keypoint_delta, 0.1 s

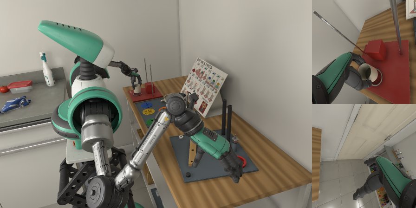R 126 490 558, -1 100 0, 92 0 -40, 96, tips 15 -12 123, 21 106 124, 4 106 125, -13 107 122, -28 104 102. L -210 739 1820, 0 100 1, -55 1 -83, 49, tips 16 -12 124, 23 -77 125, 6 -76 125, -10 -43 56, -22 -42 51. Base. Camera 816, -4 44 90, 100 8 0

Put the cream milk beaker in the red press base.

R500500500 L500501499507501513491501488t500485498i499508499m500508498r500500500l501501500
